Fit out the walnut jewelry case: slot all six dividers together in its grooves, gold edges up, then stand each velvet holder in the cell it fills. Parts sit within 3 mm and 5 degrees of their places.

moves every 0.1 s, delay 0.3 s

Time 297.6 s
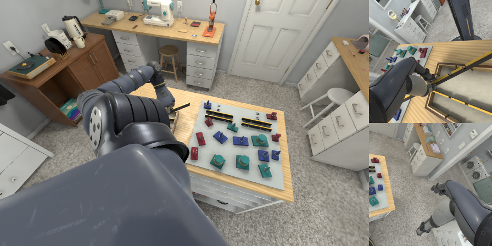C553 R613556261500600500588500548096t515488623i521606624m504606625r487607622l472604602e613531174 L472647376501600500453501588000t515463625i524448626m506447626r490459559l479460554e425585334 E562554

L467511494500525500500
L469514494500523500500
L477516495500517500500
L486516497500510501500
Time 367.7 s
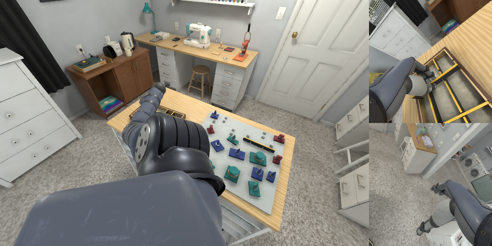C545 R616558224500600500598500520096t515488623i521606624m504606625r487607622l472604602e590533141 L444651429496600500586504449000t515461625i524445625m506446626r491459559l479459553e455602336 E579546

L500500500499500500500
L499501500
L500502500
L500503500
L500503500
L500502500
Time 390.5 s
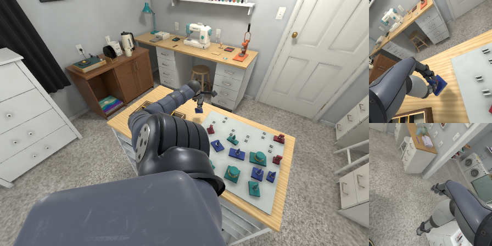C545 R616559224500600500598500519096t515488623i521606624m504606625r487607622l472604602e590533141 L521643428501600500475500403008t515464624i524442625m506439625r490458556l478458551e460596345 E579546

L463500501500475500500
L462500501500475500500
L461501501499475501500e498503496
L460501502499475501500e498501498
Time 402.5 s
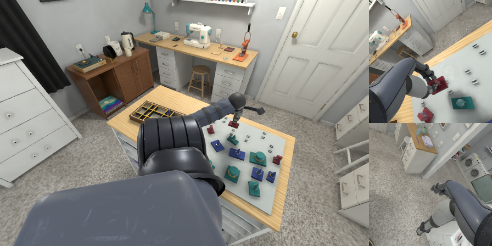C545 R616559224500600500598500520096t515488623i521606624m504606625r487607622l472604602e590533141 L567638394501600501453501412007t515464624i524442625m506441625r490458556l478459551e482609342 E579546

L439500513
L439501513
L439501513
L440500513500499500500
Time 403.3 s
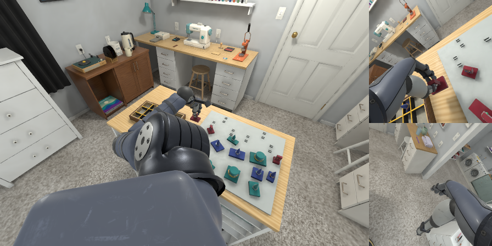C545 R616559224500600500598500520096t515488623i521606624m504606625r487607622l472604602e590533141 L513638405501600501454501411007t515464624i524442625m506441625r490458556l478459551e447605326 E579546

L439500513500499501500
L439500513
L440500513e495497497
L440500513e499499500
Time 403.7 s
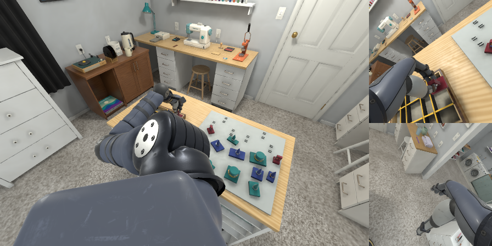C545 R616559224500600500598500520096t515488623i521606624m504606625r487607622l472604602e590533141 L486638411501600501454501411007t515464624i524442625m506441625r490458556l478459551e438600319 E579546

L440501513
L439501513
L440503513
L444507512500499500500
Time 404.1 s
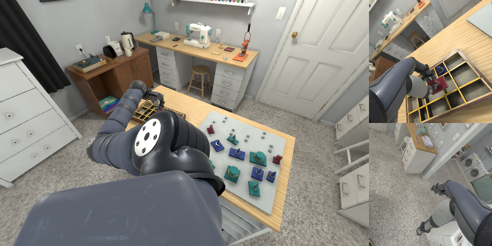C545 R616558224500600500598500520096t515488623i521606624m504606625r487607622l472604602e590533141 L459638416500600500455501411007t515464624i524442625m506441625r490458556l478459551e435597318 E579546

L450512511
L465516508
L481516504
L492510501
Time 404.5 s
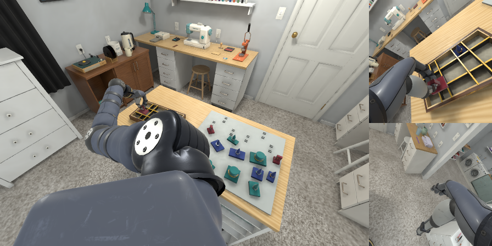C545 R616558224500600500598500520096t515488623i521606624m504606625r487607622l472604602e590533141 L434640422501600500455501411007t515464624i524442625m506441625r490458556l478459551e434591324 E579546

hold
L500500500
hold
L500500500
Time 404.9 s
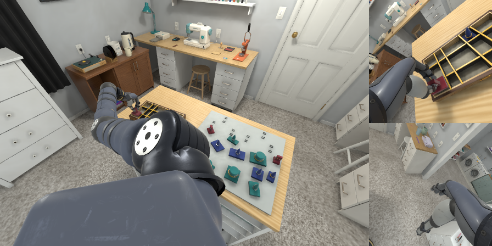C545 R616558224500600500598500520096t515488623i521606624m504606625r487607622l472604602e590533141 L423646424501600500456501410007t514464624i524442625m506441625r490458556l478459551e437588330 E579546

hold
L499502499501499501500
L499504499
L499504499501499500500
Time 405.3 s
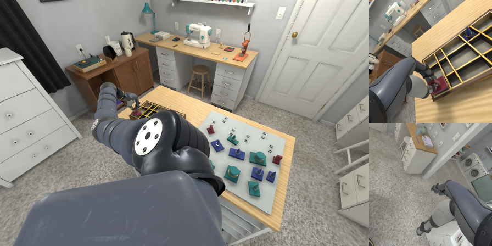C545 R616559224500600500598500519096t515488623i521606624m504606625r487607622l472604602e590533141 L423646424500600500456500410007t514464624i524442625m506441625r490458556l478459551e437588330 E579546

L500504500
L500505500
L500504500
L500502500
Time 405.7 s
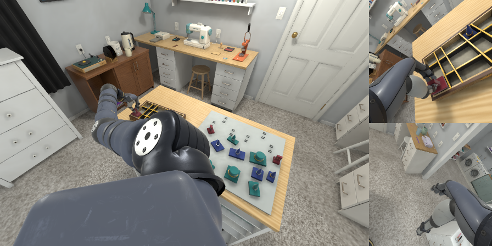C545 R616558224500600500598500520096t515488623i521606624m504606625r487607622l472604602e590533141 L423647424500600502457502410007t514464624i524442625m506441625r490458556l478459551e437590329 E579546

hold
hold
Li498507498r500499499l500499500
L500502499
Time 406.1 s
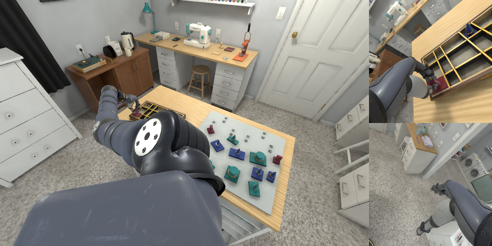C545 R616558224500600500598500520096t515488623i521606624m504606625r487607622l472604602e590533141 L423649424500600502457501410007t514464624i524442625m506441625r490458556l478459551e437590330 E579546

L500504499
L500506499
L500506500
L500505500
L500505500
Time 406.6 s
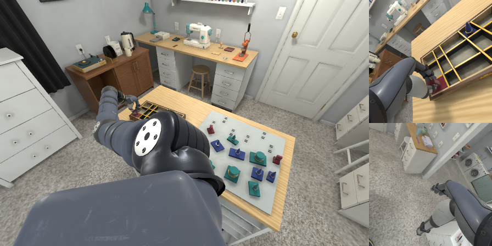C545 R616558224500600500598500520096t515488623i521606624m504606625r487607622l472604602e590533141 L423650423500600502457502410007t514464624i524442625m506441625r490457556l478458551e438591329 E579546

L500505500
L500505500
L500505500
L500504500
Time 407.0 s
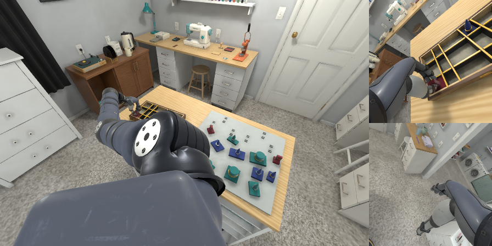C545 R616559224500600500598500519096t515488623i521606624m504606625r487607622l472604602e590533141 L423652423500600502457502410007t514464624i524442625m506441625r490457556l478458551e439591330 E579546

hold
hold
L500500499t501491497i499505498m500504498
Lt500497499i500502499m500501499
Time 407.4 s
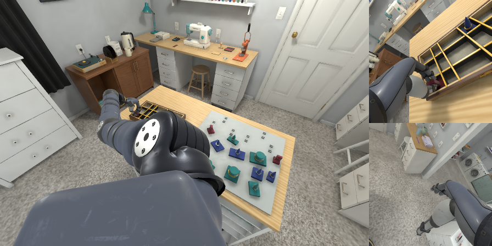C545 R616559224500600500598500519096t515488623i521606624m504606625r487607622l472604602e590533141 L423654424500600502457502410007t514464624i523442625m506441625r490457556l478458551e440591331 E579546

L500499500t500501500i500499500m500499500
L500497500t500502500i500498500m500498500
L500491500t500503500i500497500m500497500
L501484499t500504500i500496500m500496500
L509479492500504500500t501505500i500495500m500496500r500502504l500502503
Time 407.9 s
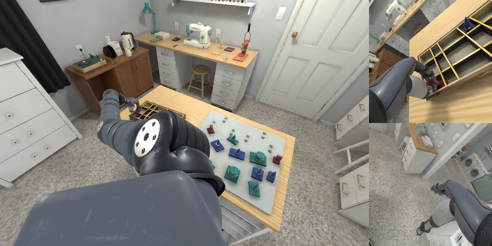C545 R616559224500600500598500519096t515488623i521606624m504606625r487607622l472604602e590533141 L423654423500600502457501410009t514465624i524442625m506441625r490457556l478458551e439591331 E579546

L520479482500510500500l500501503
L531484472500515500500t501502500r500502507l501502506
L540490466500519499500l501501503
L543496463499522499500r500500504l501502504
